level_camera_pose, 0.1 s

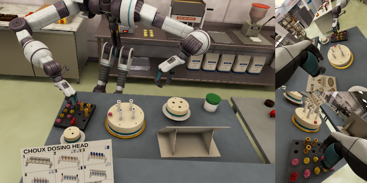R -365 907 1010, 1 100 0, 76 0 -65, 35, tips 21 28 153, 30 83 154, 6 85 154. L 197 647 942, 0 100 0, 91 0 42, 28, tips 21 -34 153, 30 -82 155, 6 -82 155. Base. Camera 1021, 5 61 79, 100 -8 0
R409727503501600500576500435035t500500500i500500500m500500500 L549662485500600500591500542028t500500500i500500500m500500500 B500500500

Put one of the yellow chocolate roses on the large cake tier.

R409728503500600500576500435031t500504500m500498500 Lt500501500m500500499
